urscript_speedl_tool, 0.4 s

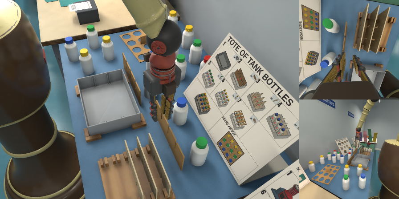R 31 616 490, 0 100 0, -87 0 -49, 26. Base. Camera 777, 0 75 66, 100 0 0

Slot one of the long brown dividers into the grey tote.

speedl(in_tool([0.006, -0.060, 0.054, 0.00, 0.00, 0.40]), a=5)
rq_move(205)
set_base([0.000, 0.000, 0.000])
